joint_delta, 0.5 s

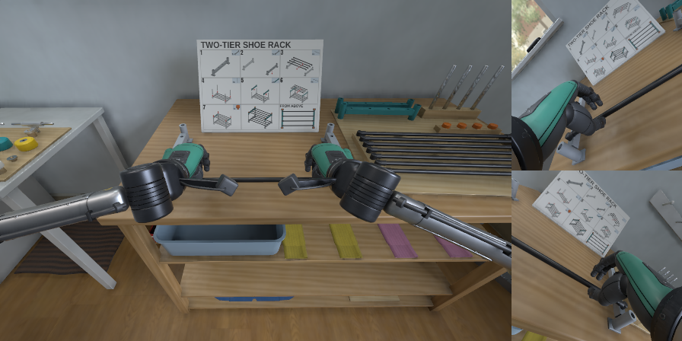R joints 60 51 -57 127 11 -76 67, 571 -134 63, 42 0 -91, 91 0 42, 22, tips 15 28 124, 24 65 126, 7 65 125, -10 41 63, -22 39 57. L joints 81 55 -79 127 15 -74 79, 570 128 64, 43 0 -90, -90 0 -43, 22, tips 15 -28 124, 24 -66 126, 6 -66 125, -10 -41 62, -21 -39 57. Torso joints 155. Base. Head 0 27. Camera 199 0 402, 75 0 -66, 0 -100 0

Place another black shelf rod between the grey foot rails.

R552491514507560459478501t500500500i500500500m500500500r500499503l500500501 L552504517508573480473501t500500500i500500500m500501500r500501503l500500502 B500500500
